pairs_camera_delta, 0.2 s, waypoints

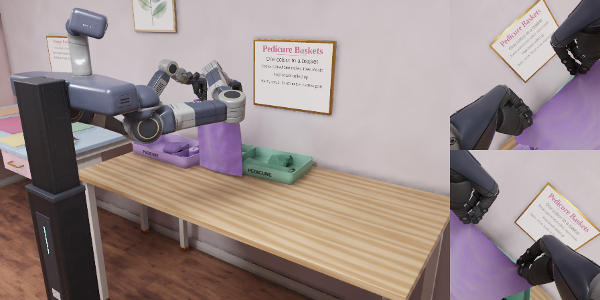R 27 -213 1804, 20 80 57, 42 -59 68, 0, tips 15 37 125, 25 50 126, 5 52 126, -13 47 122, -28 49 109. L -99 -243 1896, 26 80 54, -70 54 -47, 0, tips 15 -36 125, 22 -50 125, 3 -49 126, -13 -47 122, -27 -49 109. Base. Camera 751, -2 -95 -32

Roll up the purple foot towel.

R: position x=+0 y=+1 z=+0 thumb thumb_x=+3 thumb_y=+25 thumb_z=-10 index index_x=-5 index_y=-14 index_z=-6 middle middle_x=+0 middle_y=-8 middle_z=-4 ring ring_x=+0 ring_y=+0 ring_z=+0 little little_x=+0 little_y=+0 little_z=+0 | L: position x=+0 y=+0 z=+0 rotation rx=-0.2 ry=-0.1 rz=+0.3 grip=+1 thumb thumb_x=+2 thumb_y=-25 thumb_z=-10 index index_x=-2 index_y=+14 index_z=-6 middle middle_x=+1 middle_y=+7 middle_z=-4 ring ring_x=+0 ring_y=-1 ring_z=+0 little little_x=+0 little_y=+0 little_z=+0 | base forward=+0 left=+1 turn_left=+0.0
